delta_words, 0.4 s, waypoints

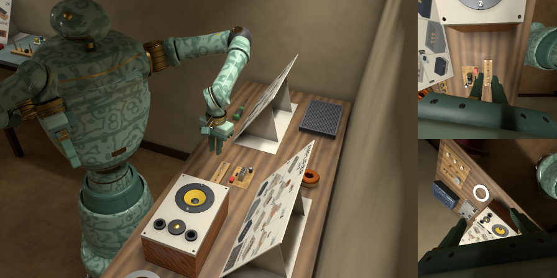R -342 595 677, 29 91 -30, -44 40 80, 96. L 26 788 939, 0 100 -2, -80 1 60, 18. Base. Camera 963, 0 62 78, 100 0 0

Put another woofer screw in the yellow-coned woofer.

R right 0 tipaway 0 L right 25 down 84 away 64 tipaway 1 ccw 35 B500500500
